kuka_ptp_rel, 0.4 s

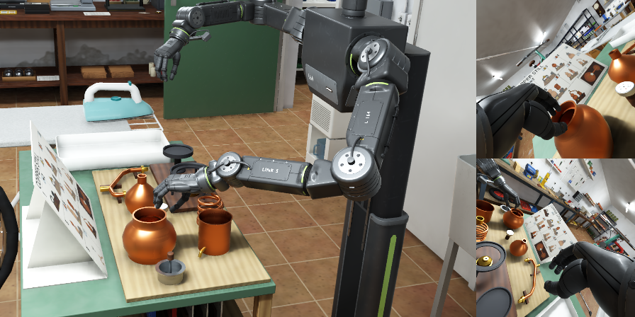R joints 113 88 -115 114 99 -47 -13, 471 -343 343, 8 5 -100, 82 57 9, 20, tips 13 23 104, 20 56 105, 5 55 105, -8 34 56, -18 33 50. L joints 36 44 -63 98 8 -29 51, 573 126 151, 38 -19 -91, -82 39 -42, 21, tips 13 -23 104, 18 -56 105, 3 -56 105, -10 -57 102, -23 -58 92. Torso joints 915. Base. Camera 870 1462 856, -31 -87 -39, -95 31 6

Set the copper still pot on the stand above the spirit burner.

R: GRIP(20.1)
L: PTP_REL {A1 -2.77, A2 -2.39, A3 1.04, A4 -4.75, A5 -3.24, A6 3.62, A7 0.29}
L: GRIP(20.9)
